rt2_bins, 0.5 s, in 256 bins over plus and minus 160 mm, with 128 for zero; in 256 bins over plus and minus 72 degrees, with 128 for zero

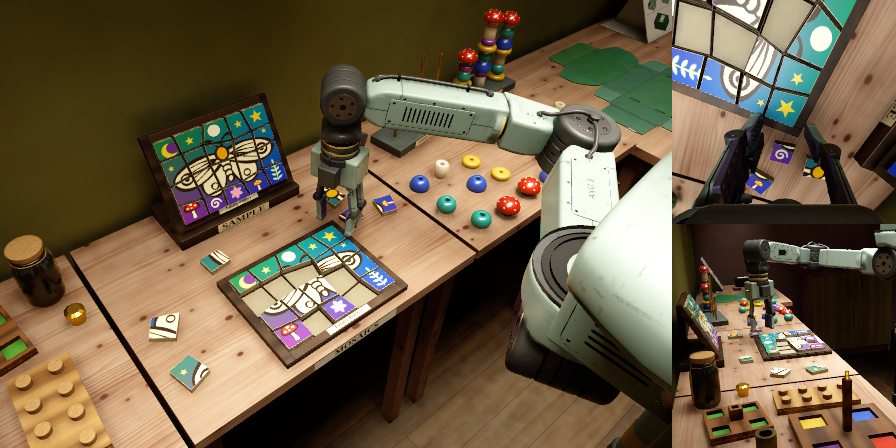R 673 -84 743, 0 0 -100, 94 33 0, 50. Base. Camera 151 433 1418, 52 -51 -69, -68 -73 3

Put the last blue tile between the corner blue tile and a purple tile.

0 127 43 123 128 129 191 148 128 128 128
